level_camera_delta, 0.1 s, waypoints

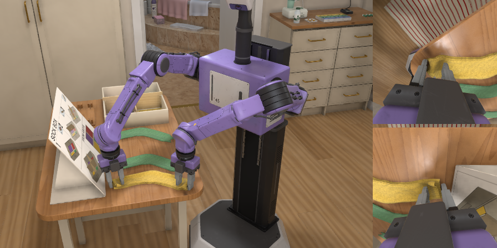R -274 902 1197, 4 100 2, -92 4 -39, 33. L -19 902 1182, -4 100 2, -86 -4 51, 39. Base. Camera 917, -1 48 88, 100 1 0

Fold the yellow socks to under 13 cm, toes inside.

R509503504500500500487 L488503508500500500485
